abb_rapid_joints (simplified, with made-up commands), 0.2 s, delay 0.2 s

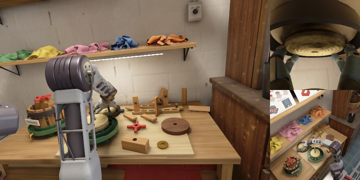R joints -2 8 114 48 25 -155, 866 105 35, 61 34 -72, -49 87 0, 126, tips 18 -77 145, 18 78 144, -18 56 147, -18 -56 147. Torso joints 14. Base. Camera -54 -240 458, 94 14 -31, 11 -99 -11
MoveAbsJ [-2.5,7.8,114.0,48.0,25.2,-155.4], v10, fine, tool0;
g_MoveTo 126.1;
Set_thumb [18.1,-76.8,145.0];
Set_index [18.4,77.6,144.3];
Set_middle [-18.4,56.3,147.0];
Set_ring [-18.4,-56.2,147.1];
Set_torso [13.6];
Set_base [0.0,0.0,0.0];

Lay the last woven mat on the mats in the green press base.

MoveAbsJ [-2.5,7.6,113.6,47.1,25.8,-154.2], v20, fine, tool0;
g_MoveTo 111.2;
Set_thumb [18.1,-19.8,147.0];
Set_index [18.4,4.6,144.3];
Set_middle [-18.4,-11.3,128.5];
Set_ring [-18.4,10.0,129.8];
